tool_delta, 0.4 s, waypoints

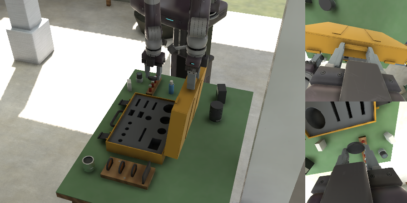R 2 1040 1438, 0 100 1, -93 -1 36, 44. L 150 864 1162, -1 100 0, -32 0 -95, 60. Base. Camera 1177, 0 64 77, 100 0 0

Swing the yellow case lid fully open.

R500500500500500500493 L530501510500501500490 B500500500
